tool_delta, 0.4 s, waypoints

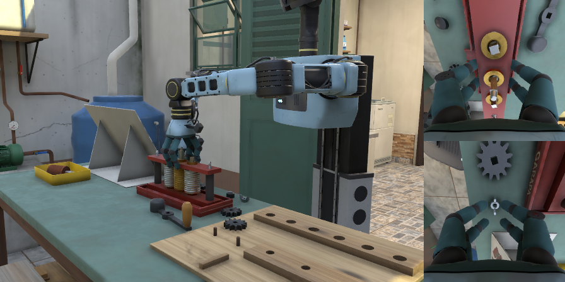R -93 316 1355, 0 100 0, -73 0 -69, 20, tips 19 -18 131, 19 18 131, -19 18 131, -19 -18 131. L -91 245 1160, 0 100 0, -73 0 -68, 45, tips 18 30 130, 19 -31 131, -19 -31 131, -19 30 131. Base. Camera 363, 0 15 99, 100 0 0

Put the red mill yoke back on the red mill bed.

R501500499500499500500t500500500i500500500m500501500r500500500 L500499488500500499510t500506500i500494500m500494500r500506500 B500500500
